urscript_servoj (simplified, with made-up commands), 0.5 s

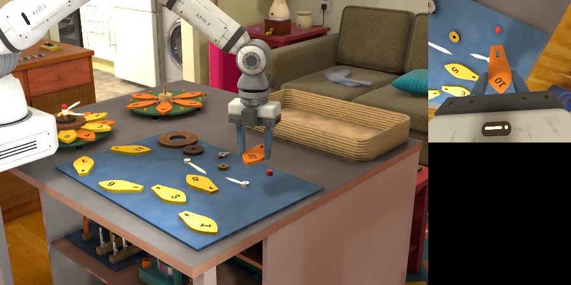R joints 59 52 77 -1 51 -79, 394 -562 106, 0 -1 -100, 34 -94 1, 52. Torso joints 546. Base. Camera -588 -1378 625, 67 65 -36, 69 -73 -2
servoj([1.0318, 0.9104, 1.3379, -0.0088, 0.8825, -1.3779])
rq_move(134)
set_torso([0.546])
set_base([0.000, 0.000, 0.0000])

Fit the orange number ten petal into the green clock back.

servoj([0.8551, 0.7639, 1.5693, -0.0071, 0.8031, -0.7922])
rq_move(157)
set_base([0.000, 0.000, -0.0003])
